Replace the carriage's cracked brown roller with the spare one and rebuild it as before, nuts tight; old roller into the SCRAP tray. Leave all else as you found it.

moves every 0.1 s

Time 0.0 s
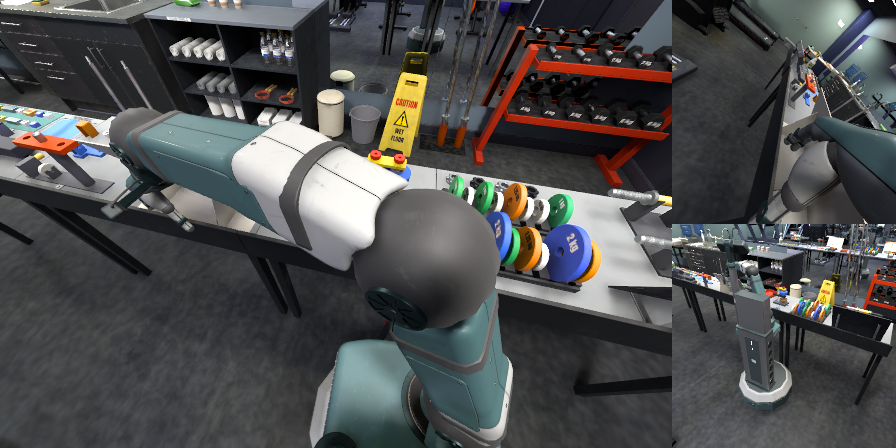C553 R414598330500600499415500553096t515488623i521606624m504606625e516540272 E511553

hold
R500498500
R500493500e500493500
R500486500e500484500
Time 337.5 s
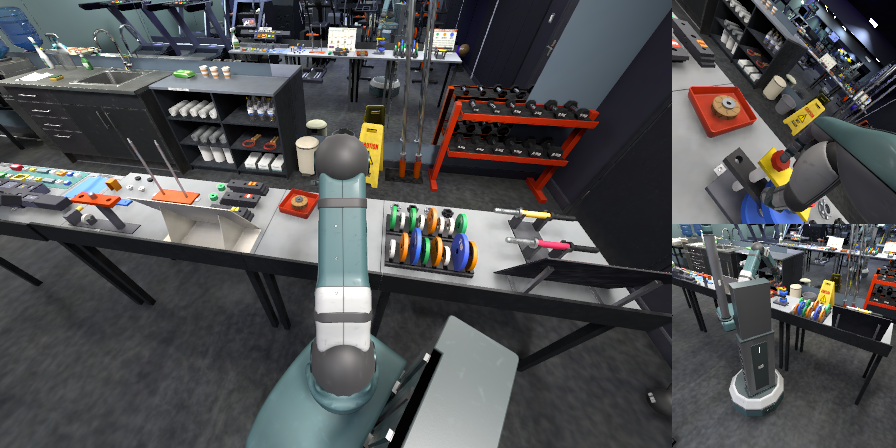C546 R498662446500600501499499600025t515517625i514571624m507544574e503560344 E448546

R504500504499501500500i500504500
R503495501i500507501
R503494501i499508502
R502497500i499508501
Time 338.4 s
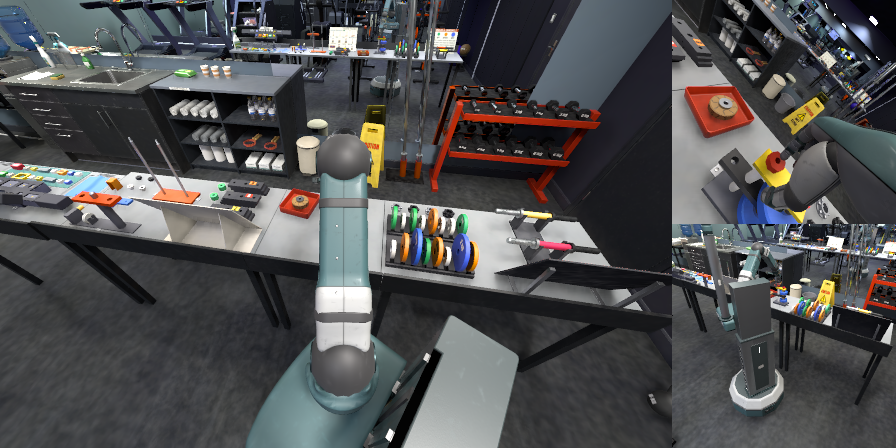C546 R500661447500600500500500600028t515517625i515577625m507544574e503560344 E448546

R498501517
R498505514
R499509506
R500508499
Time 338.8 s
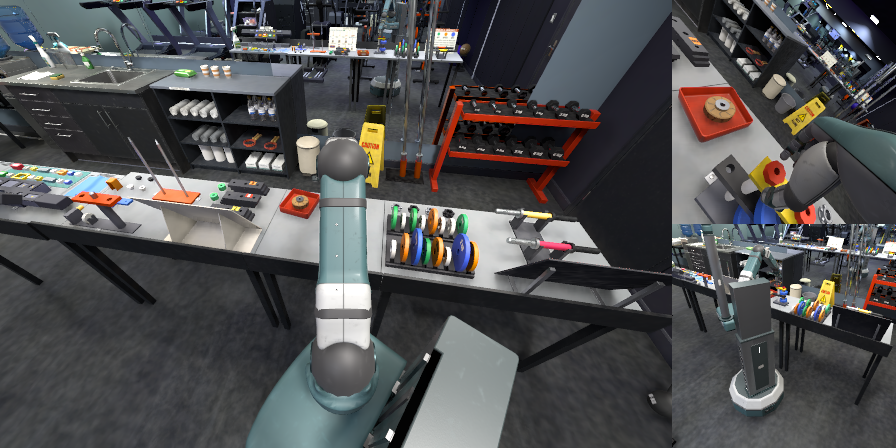C546 R499663451500600499500501600028t515517625i515577625m507544574e503564348 E448546

R501506496
R509503491501501500500
R515501485500503500500
R512499479
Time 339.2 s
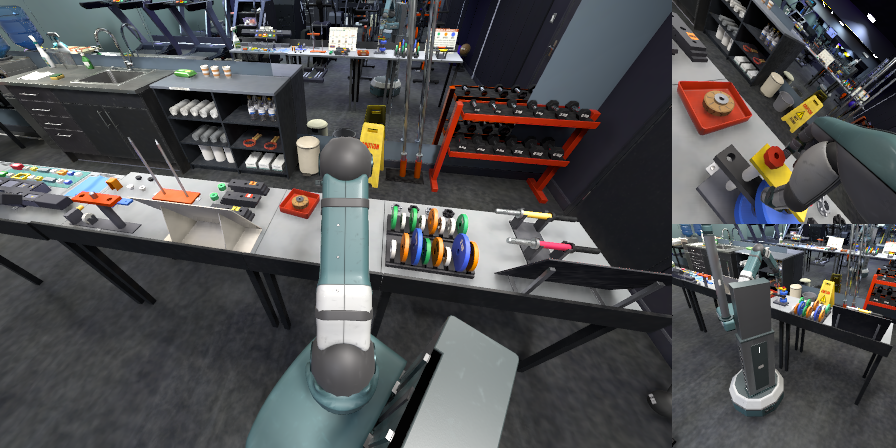C546 R503664447500600500503500600029t515517625i515580626m507544574e504562346 E448546

R504500477i500497500
R492500479500499500500i500495500
R482500485500497500500i501494500
R477500497500496500500
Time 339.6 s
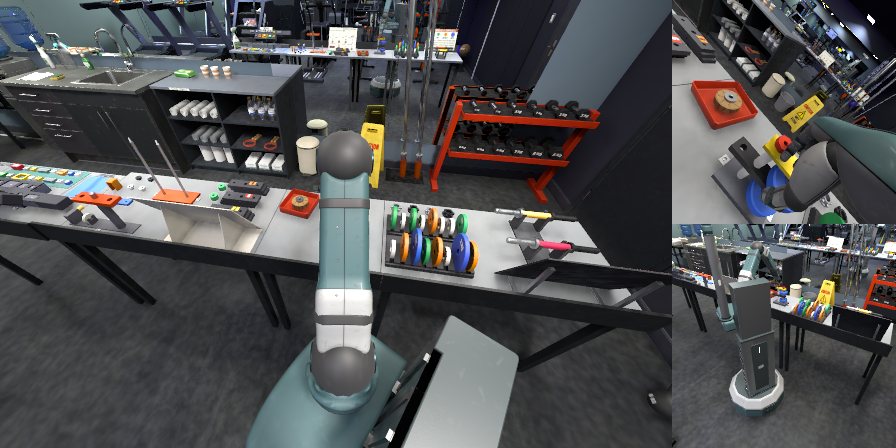C546 R500664440500600500501500600027t515517625i514574625m507544574e504557342 E448546

R477501509500496500500
R485501519500497500500i501502500
R495501523
R507501522500501500500i500506500
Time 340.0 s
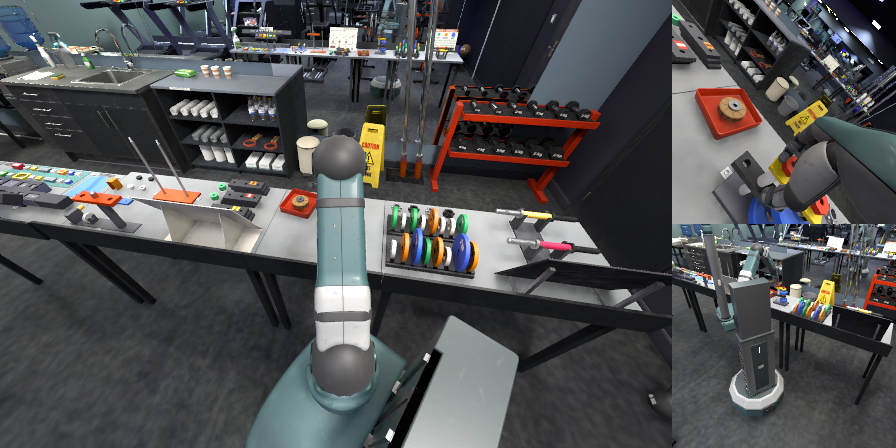C546 R495664447500600500498500600025t515517625i516571625m507544574e502561345 E448546

R517501516500503500500i499507501
R523500503500504500500i498506500
R522499491500504500500
R513500482
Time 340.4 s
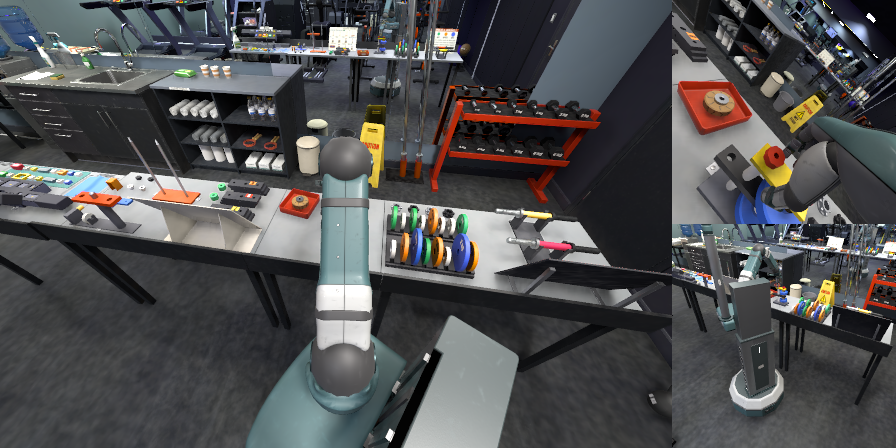C546 R503664447500600500503500600029t515517625i515580625m507544574e504562346 E448546

R504500477
R493500479500499500500i500497500
R483500485500497500500i501494501
R477500497500496500500
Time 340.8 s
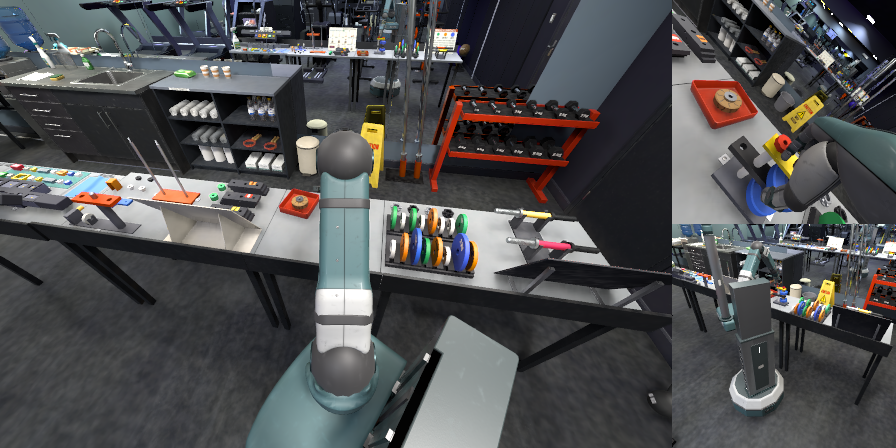C546 R500664440500600500501500600027t515517625i514575625m507544574e504557342 E448546

R476501510499496500500i502498501
R484501520499497500500i501501500
R495502524t500501500i500499500
R507501525500501500500t500504500i499502500
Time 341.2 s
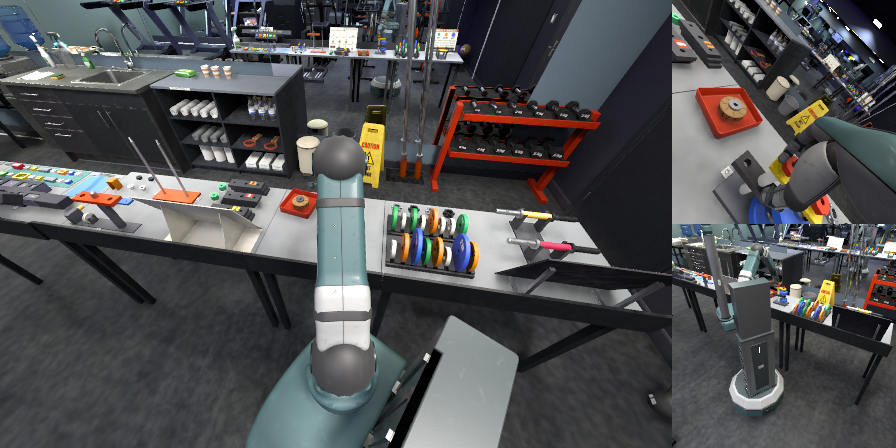C546 R495665447500600499498501600024t515518625i516569625m507544574e502561345 E448546

R515500523501503500500
R514500514i498504500
R508500505500501500500i499502500
Ri500501500
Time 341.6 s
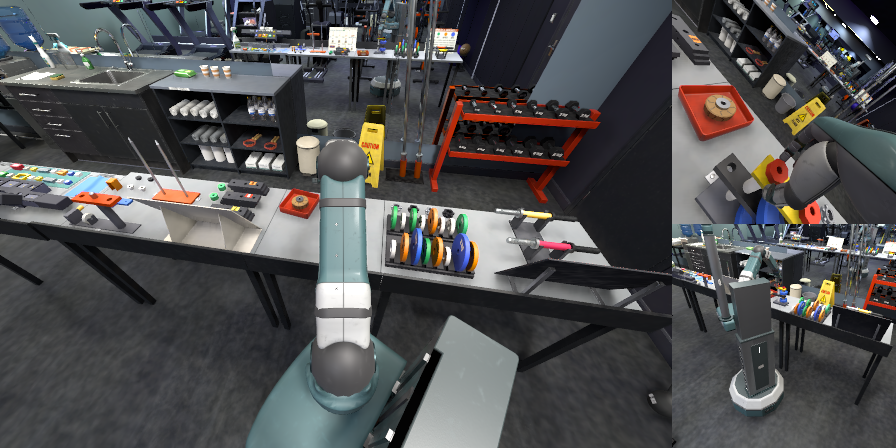C546 R499665452500600500500500600023t515521625i515573625m507544574e503565348 E448546

Ri500499500
R500500500i500499500
hold
R499499499t500496500i500504500
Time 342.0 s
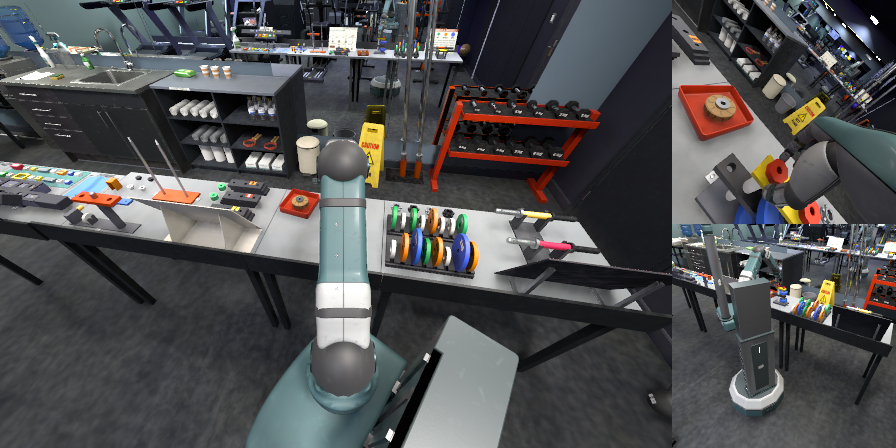C546 R499665452500600500500500600022t515521625i515573625m507544574e503565348 E448546

R500499497
R505500493500501500500
R513500488500502500500
R515500482500502500500
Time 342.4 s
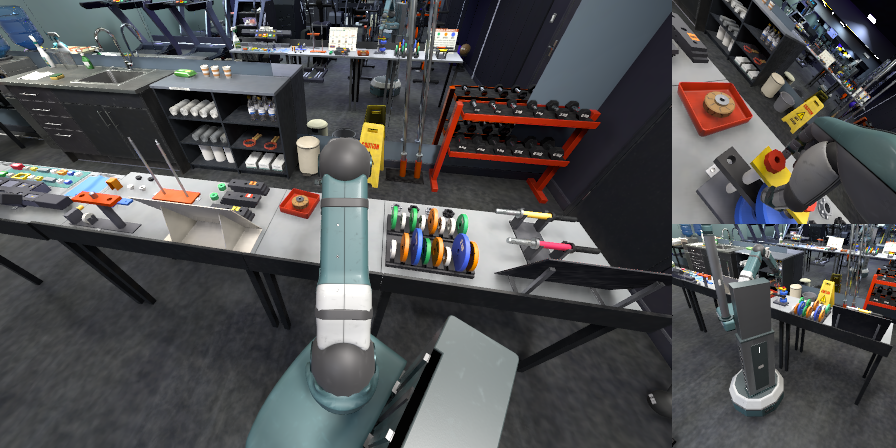C546 R503665448500600500502500600029t515517625i515578625m507544574e504563347 E448546

R509500477i500498500
R498500477
R486500482500498500500i501496500
R479500492500496500500i501496500
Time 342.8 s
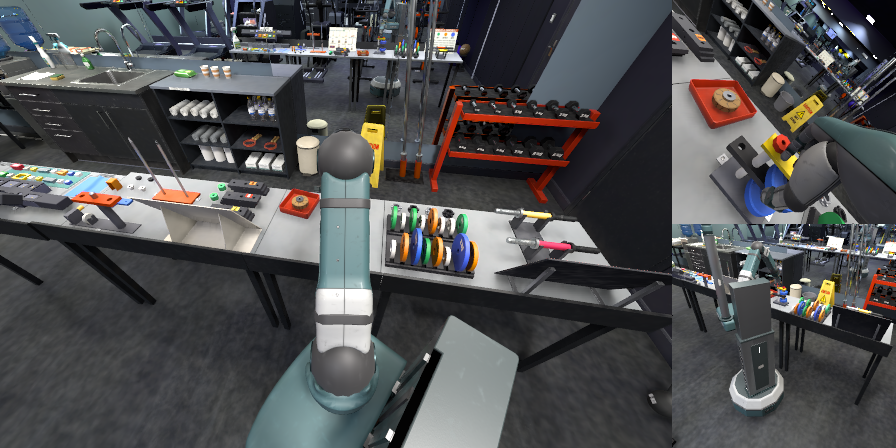C546 R501664440500600500501500600027t515517625i514575625m507544574e504557342 E448546

R476501503499496500500i502498500
R480501515499497500500
R490501523500498500500i501503500
R501501525500500500500t501503499i500499500
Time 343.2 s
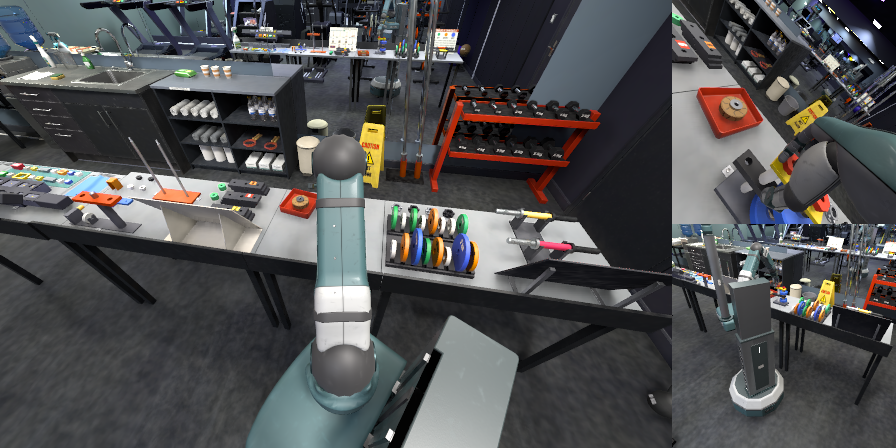C546 R495665446500600500497500600025t515517625i517571625m507544574e502560345 E448546

R512501524500502500500t501508499i500496500m500500499
R515500518500503500500t501512498i500491498m500500497
R511500509t501512498i500489498
Rt499497501i498505501m499500502
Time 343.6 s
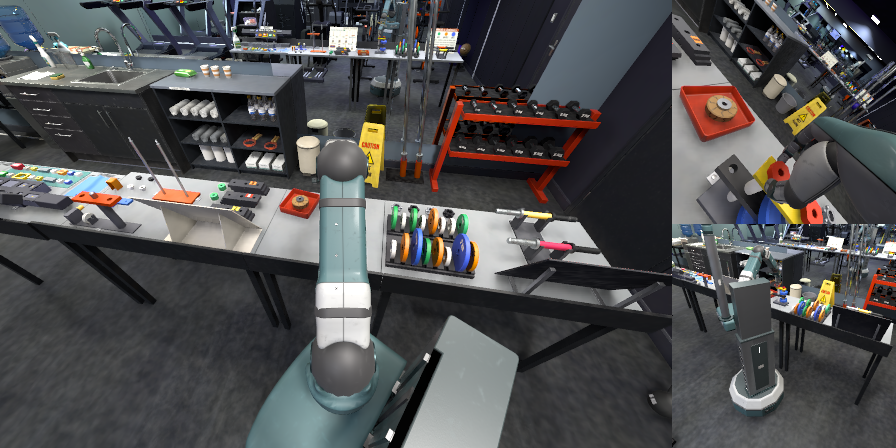C546 R499665452500600499500501600013t516527623i517566625m507544571e503565348 E448546

R502499499t499493501i498508501
Ri498508501m500500502
R501501500501497498500t499497500i499502500
R499502500501491494500t499500500i500499500
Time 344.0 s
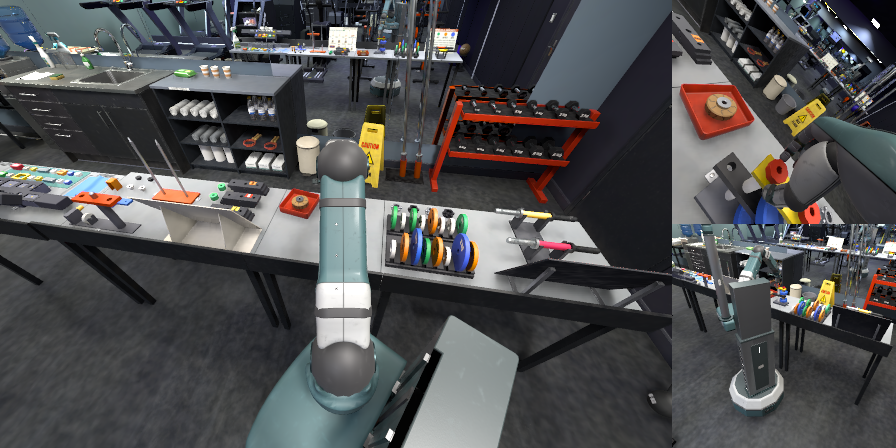C546 R499665452502600500497500600023t515520624i515574626m506544574e503565348 E448546

R498502500501487490500t500501500
R499501500501485489500
R498500500502485489500
R498500499503485489500
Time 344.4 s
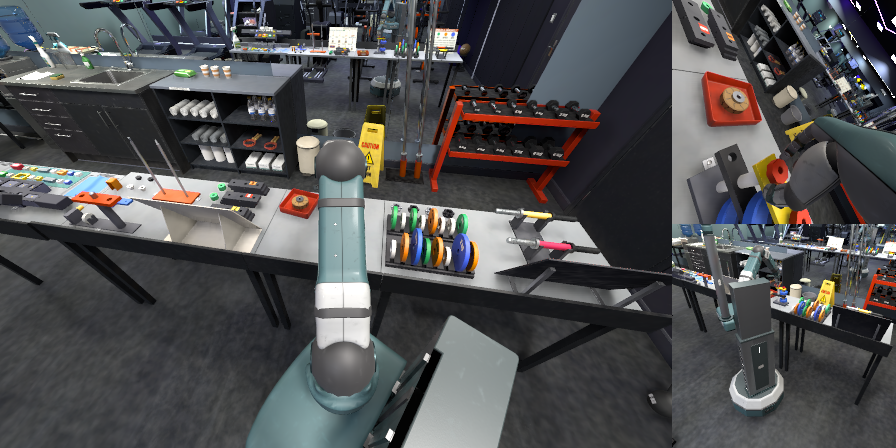C546 R499665452517598505475500597022t515521624i515573626m506544574e502565348 E448546

R498500498503485489500
R498500498504486489500
R498500499503489492500
R499500500501495496500
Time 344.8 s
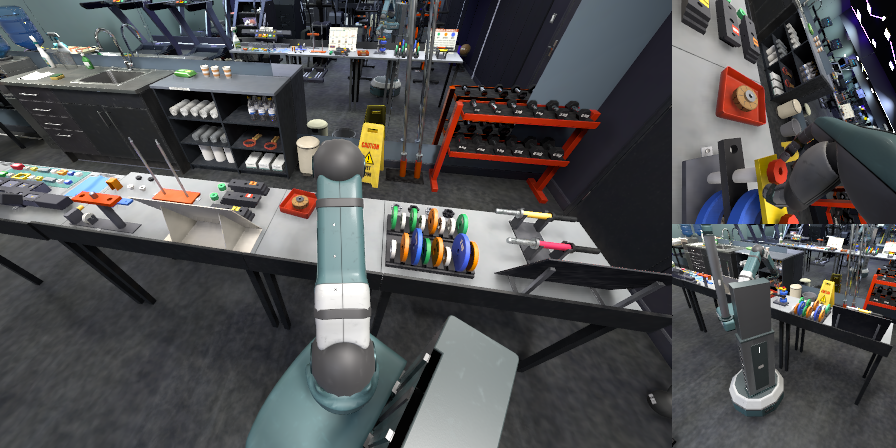C546 R499665452529595513458500591022t515521624i515573626m506544574e501564348 E448546

hold
R500501500500500500500
Rt500504500i500494500
hold
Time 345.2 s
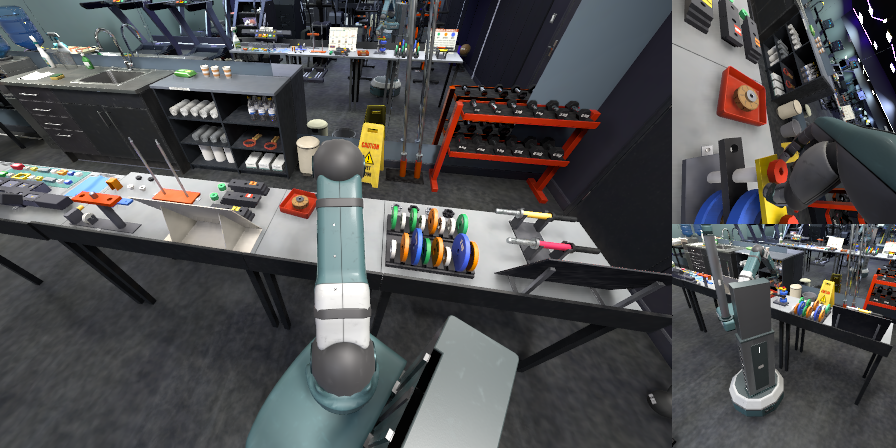C546 R499665452529595514458500591019t515523624i515570626m506544574e501564348 E448546

Rt500504500i500494500
Rt500504500i500494500
Ri500499499
Rt500499500i500496499
Rt501510497i502485496m500500499
Rt502522493i504475492m500500497
Rt503530489i506468487m500500497
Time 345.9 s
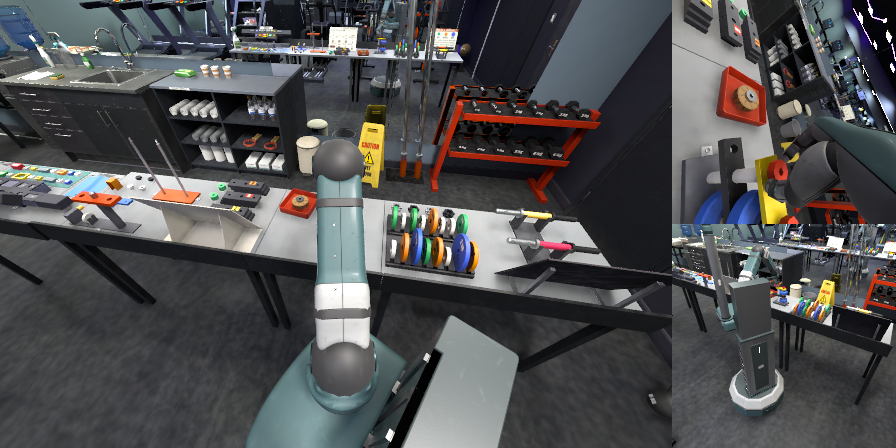C546 R499666452529595513458500591012t516528624i515566625m507544572e501564347 E448546

Rt503529489m500500497
Rm500500497
Rm500500497
Rm500500497
hold
Rm500500497
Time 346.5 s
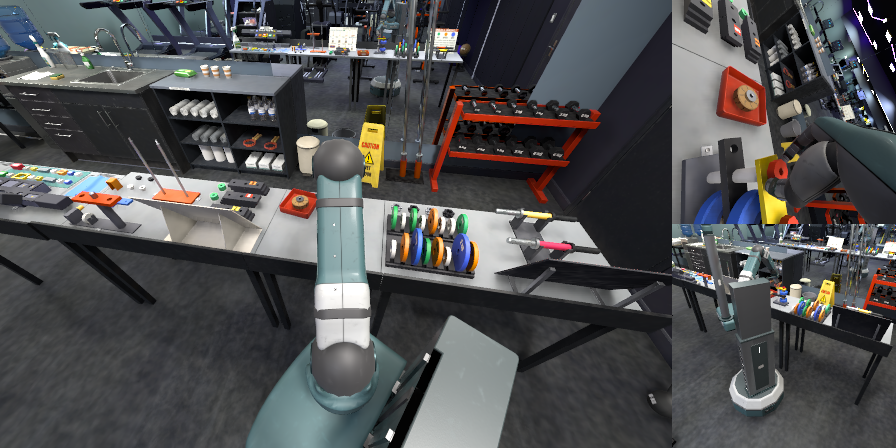C546 R499666452529595514458500591011t516528624i515566625m507544567e501564348 E448546

R500499500499503502500
R501499500497509507500t502528489m500500497
R502499500496513510500
R502499501497515511500
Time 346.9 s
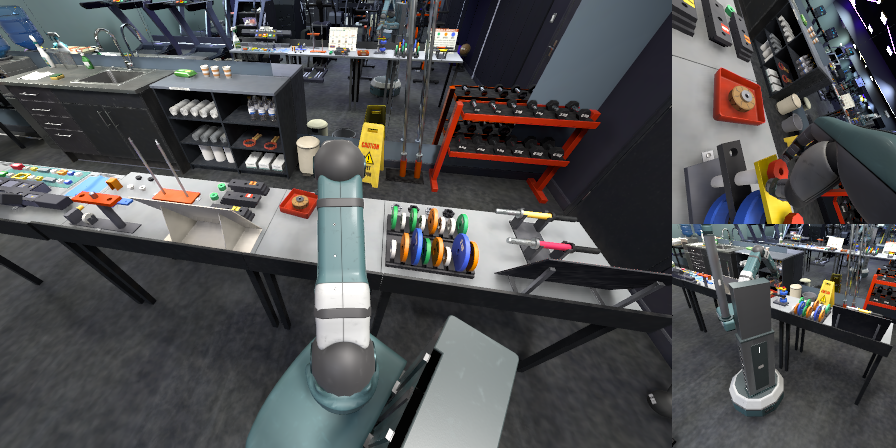C546 R499666452522597507468500595011t515528624i515566625m507544564e502565348 E448546

R502499500497515511500m500501499
R502499500498515511500
R503499500498515511500
R503499500499515510500
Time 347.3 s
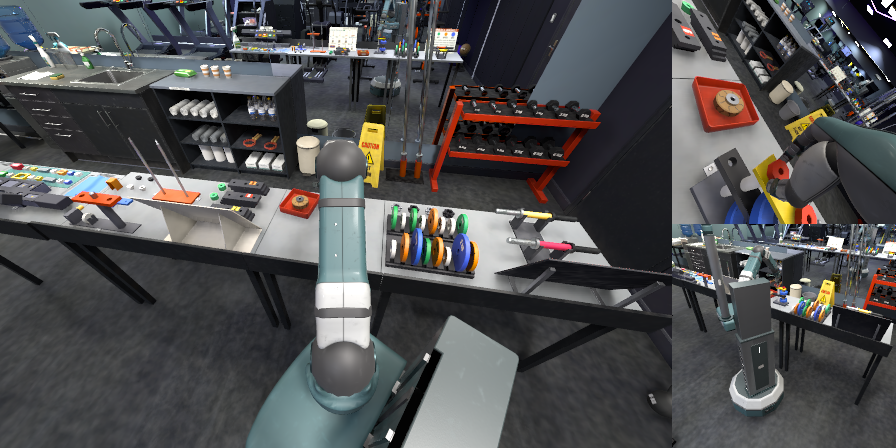C546 R499665452507600501490500599012t514529624i515566625m507545563e503565348 E448546

R502499500499511508500
R501499499500506504500
hold
hold
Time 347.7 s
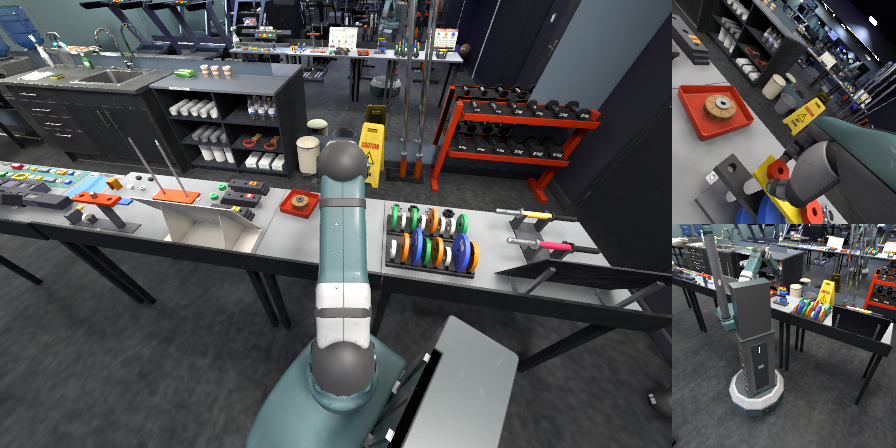C546 R499665452500600500500500600012t514529624i515566625m507545563e503565348 E448546

R501500499500505504500
R502500499500510507500
R502499499500513509500
R502500499501513510500
